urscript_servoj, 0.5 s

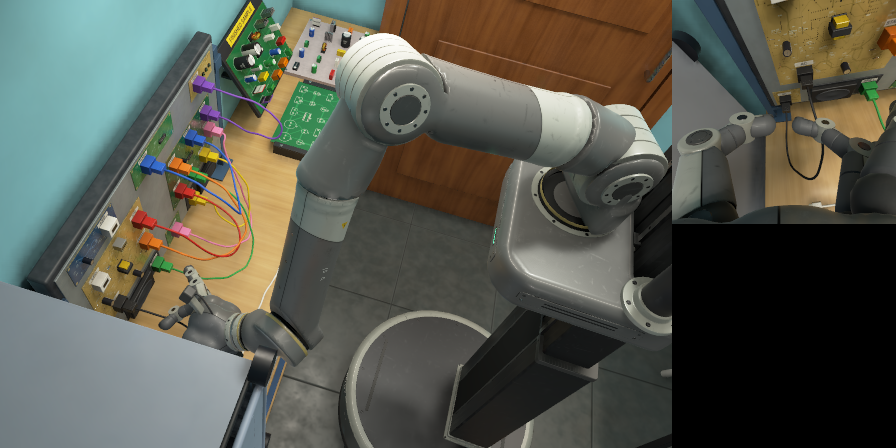R joints -25 64 20 105 59 -66 96, 654 353 1009, 83 8 -55, -5 -97 -22, 18, tips 0 -22 158, 30 124 157, 0 20 160, -30 124 157. Torso joints 993. Base. Camera 342 651 1946, 8 -56 -83, -95 -31 11
servoj([-0.4277, 1.1100, 0.3569, 1.8324, 1.0381, -1.1553, 1.6840])
rq_move(224)
set_thumb([0.000, -0.022, 0.158])
set_index([0.030, 0.124, 0.157])
set_middle([0.000, 0.020, 0.160])
set_ring([-0.030, 0.124, 0.157])
set_torso([0.993])
set_base([0.000, 0.000, 0.0000])

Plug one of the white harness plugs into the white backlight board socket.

servoj([-0.4812, 0.9551, 0.3911, 2.0071, 1.2036, -1.0711, 1.4851])
set_index([0.030, 0.125, 0.157])
set_ring([-0.030, 0.125, 0.157])
